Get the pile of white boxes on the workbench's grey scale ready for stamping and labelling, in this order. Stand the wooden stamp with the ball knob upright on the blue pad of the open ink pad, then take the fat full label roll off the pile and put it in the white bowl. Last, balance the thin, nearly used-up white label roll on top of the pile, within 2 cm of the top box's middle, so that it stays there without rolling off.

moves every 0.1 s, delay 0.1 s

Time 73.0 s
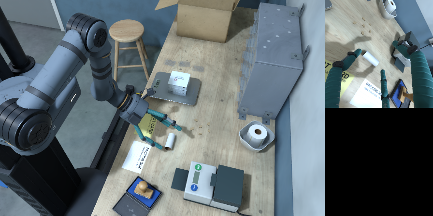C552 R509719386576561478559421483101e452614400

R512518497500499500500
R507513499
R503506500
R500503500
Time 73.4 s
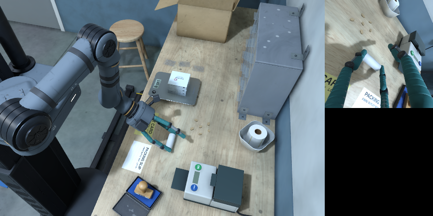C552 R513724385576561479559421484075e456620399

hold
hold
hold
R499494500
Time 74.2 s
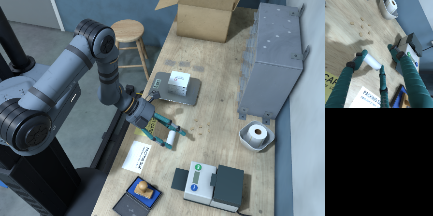C552 R513717386576562479559421484074e454613398

R500486503500500500500
R500493502
hold
hold
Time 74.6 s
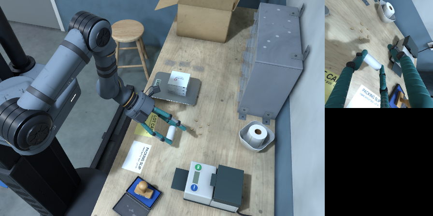C552 R513714387576562479560421484074e454609397

R501497508
R502493517500499500500
R502488529500498500500
R502485538500497500500
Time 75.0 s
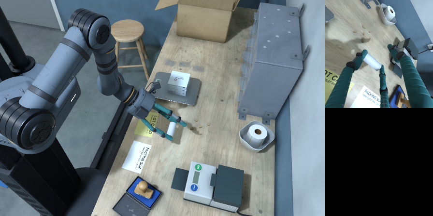C552 R513711394576562481560421485074e452607400

R503483545500497500500
R503484548500497500500
R504485551500496500500
R504486551500496500500
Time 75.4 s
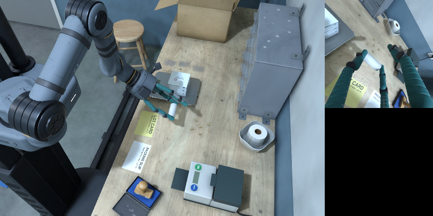C552 R515704414577562484561422488074e451602408

R503488551500497500500
R503491552500496499500
R504493552500496499500
R504495551501496500500
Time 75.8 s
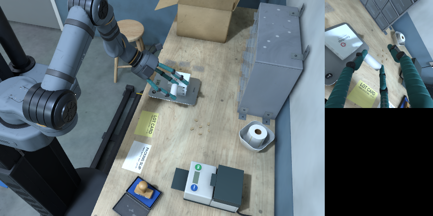C552 R517700436578562488561421491074e451602418

R503497549501496500500
R503498545500496499500
R502499535500497499500
R501499523
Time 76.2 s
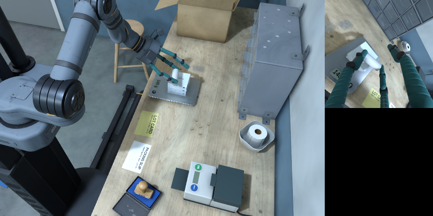C552 R519699455578562491561421494074e452605428

R501499510501499500500
hold
R500500500
hold
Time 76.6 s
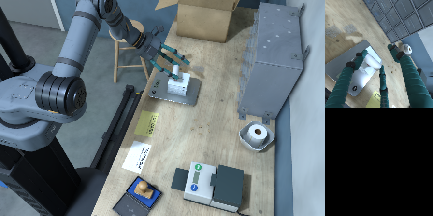C552 R519699458578562492562421494074e452606429

hold
hold
R506505499
R512510498
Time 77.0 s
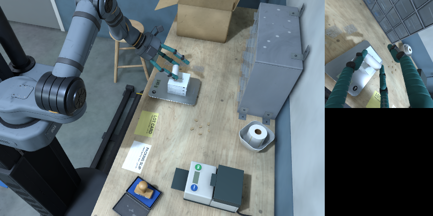C552 R520699458578562492562421494074e452606429

R513512498
R509512499e506513498
R504510499
R501508499
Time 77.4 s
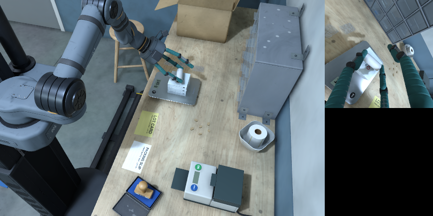C552 R524705457578562492562421494074e455611429

R500504500
R500502501
hold
hold
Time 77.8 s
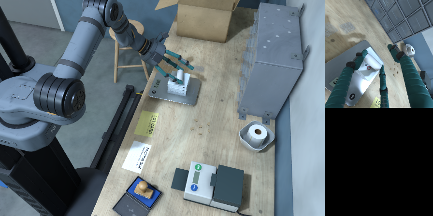C552 R524706457578562492561421494074e455612430

R500501500500499500519
hold
hold
hold
